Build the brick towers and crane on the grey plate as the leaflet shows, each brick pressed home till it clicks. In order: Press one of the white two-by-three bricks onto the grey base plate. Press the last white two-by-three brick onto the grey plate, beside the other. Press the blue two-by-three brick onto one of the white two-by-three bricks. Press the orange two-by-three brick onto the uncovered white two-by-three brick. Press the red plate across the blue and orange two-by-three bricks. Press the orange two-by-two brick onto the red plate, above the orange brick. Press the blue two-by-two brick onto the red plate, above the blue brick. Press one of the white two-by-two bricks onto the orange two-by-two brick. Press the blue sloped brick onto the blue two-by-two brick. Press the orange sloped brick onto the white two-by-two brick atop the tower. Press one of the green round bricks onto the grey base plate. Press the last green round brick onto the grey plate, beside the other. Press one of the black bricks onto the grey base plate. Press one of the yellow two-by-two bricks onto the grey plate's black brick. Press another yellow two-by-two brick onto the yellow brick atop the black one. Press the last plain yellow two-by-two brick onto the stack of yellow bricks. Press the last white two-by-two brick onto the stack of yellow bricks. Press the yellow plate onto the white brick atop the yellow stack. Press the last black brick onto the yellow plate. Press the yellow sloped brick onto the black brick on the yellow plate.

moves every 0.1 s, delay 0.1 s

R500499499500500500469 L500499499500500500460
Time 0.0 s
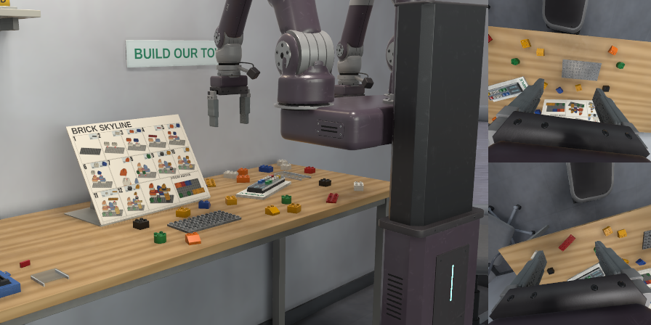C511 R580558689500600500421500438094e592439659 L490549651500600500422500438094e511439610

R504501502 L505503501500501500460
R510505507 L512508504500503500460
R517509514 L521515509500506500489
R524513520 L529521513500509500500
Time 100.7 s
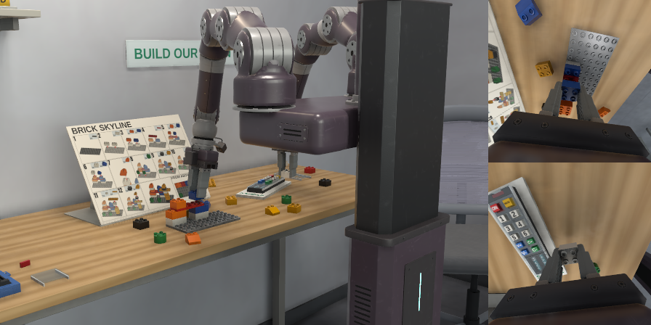C511 R538601727500600500583500444031e553490685 L466600652487598488568500427030e486484623

L501504500501500500500
L500504500
L499502498
L499502497
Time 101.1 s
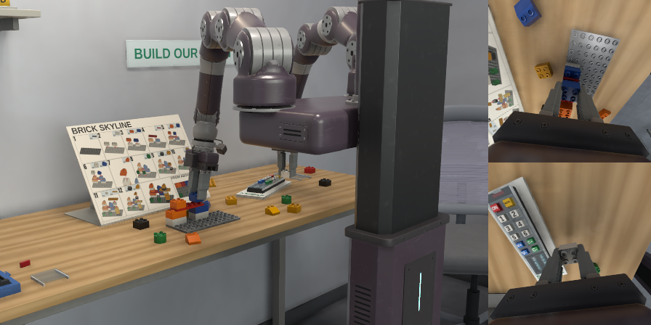C511 R538601727500600500583500444031e552490685 L466601652487599489568501427030e486485624

L499503497
L499503498
L500503499
L500505499
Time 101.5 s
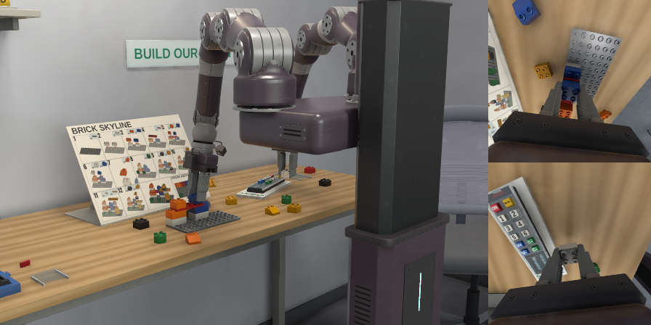C511 R538601727500600500583500444031e552490685 L466603652487599489568501427030e485486624

L500506499
L500507499
L500506499
L500504499
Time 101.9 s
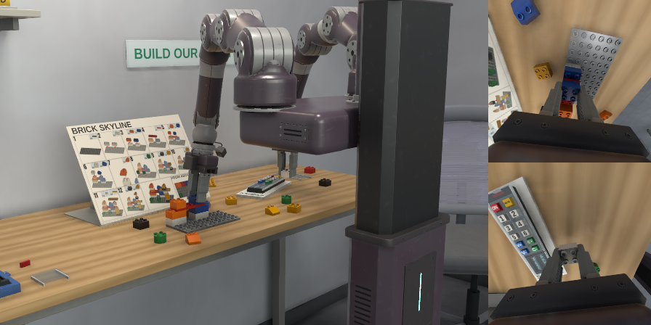C511 R538601727500600500583500444031e552491685 L466603652487598488568501427030e485487624

L500500499
hold
hold
hold
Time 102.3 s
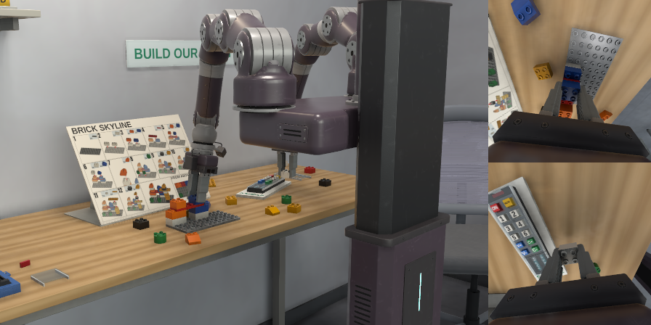C511 R538601728500600500583500444031e552491685 L466603652487598488568500427030e486487624

L500500498501500500516
hold
hold
hold
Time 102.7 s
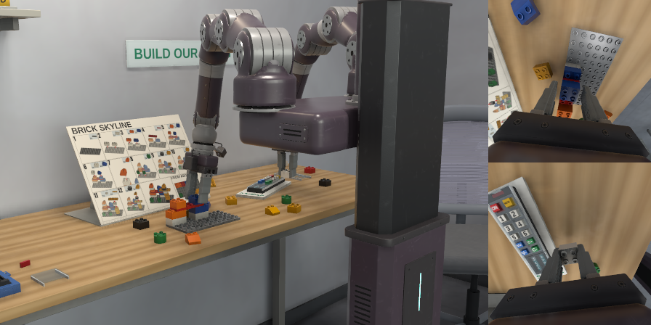C511 R538601727500600500583500444031e552490685 L466604652487599489569501427046e485487624

R499498498 L501497499
R494498492 L501490499
R488497485500501500500 L500482497500501500500
R480496477 L499475493501506498500
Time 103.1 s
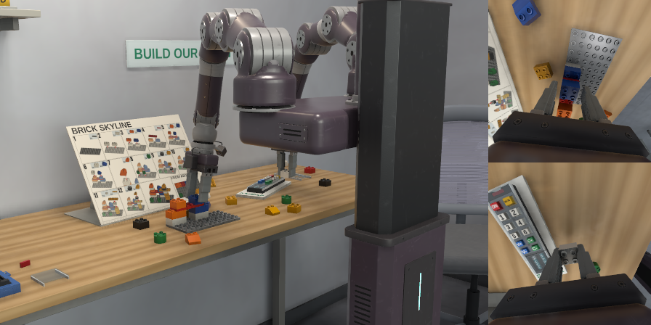C511 R537601726500600500583500444031e552490684 L466602652487599489569501427046e486485624

R473495470500502500500 L498472488502512497500
R469494465500502500500 L496476479503520495500
R466494462499502500500 L495483471503527493500
R465494461499502500500 L494488468503530492500
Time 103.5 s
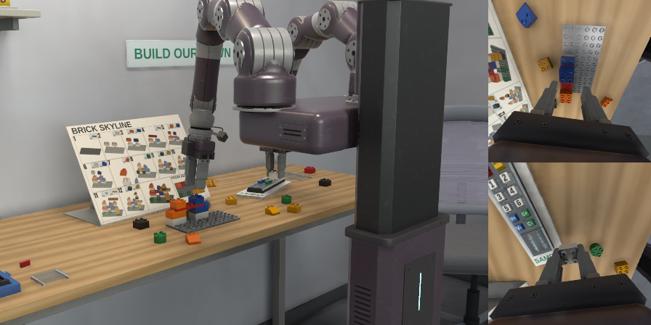C511 R526600715500600501581500442031e544485679 L465591647490599494554501416046e484473619

R464494461500503501500 L494491468502531492500
R464494461500503501500 L494493468500532495500
R465494461499503500500 L494494468500532498500
R465494461499503500500 L494496467499533499500
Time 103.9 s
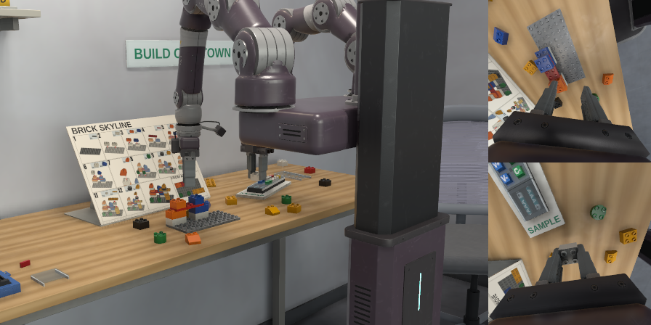C511 R510597699500600501579501439031e533481669 L462587634499600500511501401046e476464611

R465494461499503501500 L494499467499533500500
R464494461499503501500 L493502468499532500500
R465494461499503500500 L493504468499532500500
R465494462499503500500 L494507469500532501500
